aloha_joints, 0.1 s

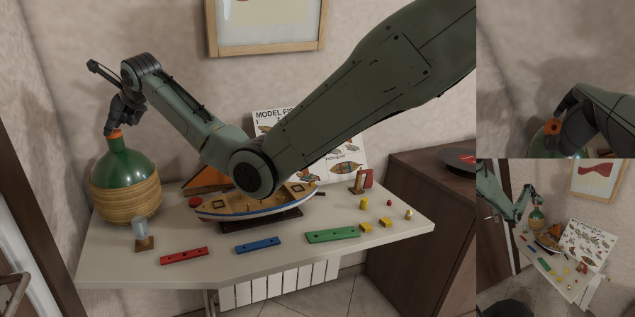R joints -35 36 85 -13 -72 67, 724 443 295, 21 58 -79, 94 -35 -1, 25, tips 20 25 148, 20 87 150, 8 52 89, -13 49 79. Torso joints 758. Camera -116 338 569, 85 -27 -46, -32 -95 -3
[-0.618, 0.637, 1.485, -0.229, -1.264, 1.171, 0.22, 0.020, 0.025, 0.148, 0.020, 0.087, 0.150, 0.008, 0.052, 0.089, -0.013, 0.049, 0.079, 0.758]

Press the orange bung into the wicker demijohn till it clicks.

[-0.618, 0.636, 1.485, -0.229, -1.263, 1.170, 0.18, 0.020, 0.029, 0.148, 0.020, 0.083, 0.150, 0.008, 0.052, 0.090, -0.013, 0.049, 0.079, 0.758]
